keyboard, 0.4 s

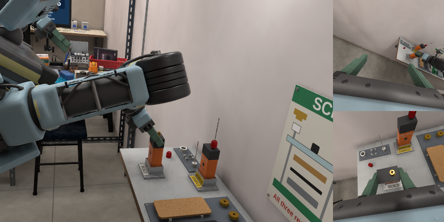R 22 433 927, 60 78 18, 29 0 -96, 51. L -359 237 1235, 76 65 2, 32 -35 -88, 110. Base. Camera 552, 4 34 94, 99 -12 0

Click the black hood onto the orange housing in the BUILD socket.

R> a1 r17 s1 x10
